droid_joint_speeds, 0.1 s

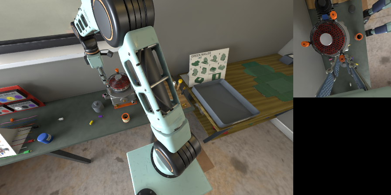R joints -18 32 4 82 -3 66 -69, 544 198 1082, 0 -1 -100, -100 -3 0, 22. Torso joints 410. Base. Camera -9 111 1539, 57 -20 -79, -33 -94 0

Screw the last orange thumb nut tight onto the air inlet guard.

[0.00, 0.01, 0.00, 0.02, 0.00, -0.03, 0.00, 1.00, 0.000, 0.000, 0.000, 0.00]
